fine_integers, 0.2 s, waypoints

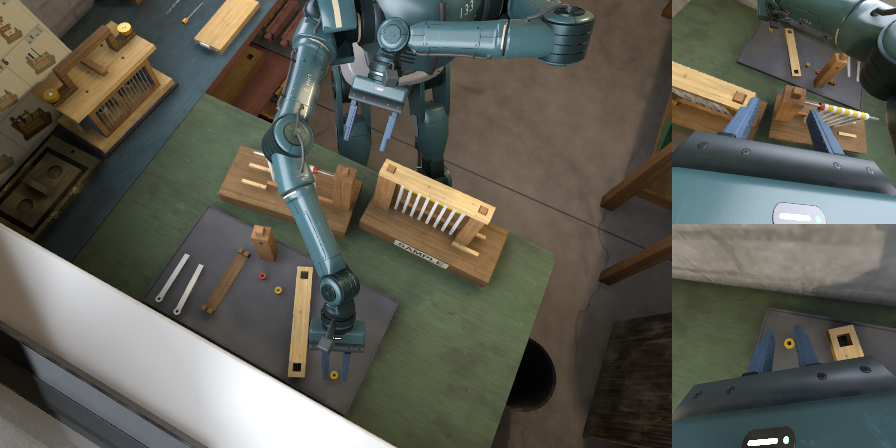R 755 -362 912, 68 -19 -71, -28 -96 -1, 28. L 327 -202 1101, 63 -40 -66, -52 -85 2, 68. Base. Camera 825 -390 1907, -37 10 -92, 22 98 1
75450,-36235,91187,27861,-4003,11590,2806,32674,-20242,110088,25713,-7069,11492,6754,0,0,0

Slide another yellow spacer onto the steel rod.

75428,-36332,90536,27862,-4007,11586,2806,32664,-20266,110071,25714,-7086,11476,6754,4,5,1
